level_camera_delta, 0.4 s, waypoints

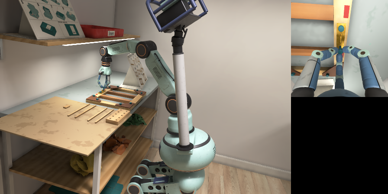R -246 475 1628, 0 100 0, -74 0 67, 12, tips 0 -12 146, 15 9 146, -11 6 146. Base. Camera 534, 4 31 95, 99 -12 0

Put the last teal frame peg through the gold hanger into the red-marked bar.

R500507500500500500488t500503499i498498499m501499499 B500500500
